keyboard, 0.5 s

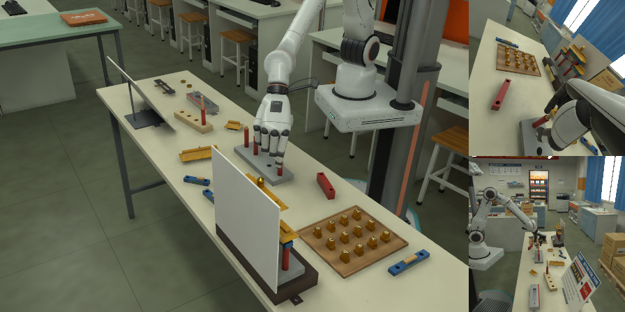R 125 699 1136, -1 100 -3, -18 -3 -98, 22, tips 21 36 176, 21 97 178, 9 61 100, -14 57 88, -30 55 80. Base. Camera 781, -1 52 86, 100 2 0

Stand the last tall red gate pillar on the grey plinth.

> a4 r50 w5 middle 0 1 4 ring 0 0 4 little -1 1 2
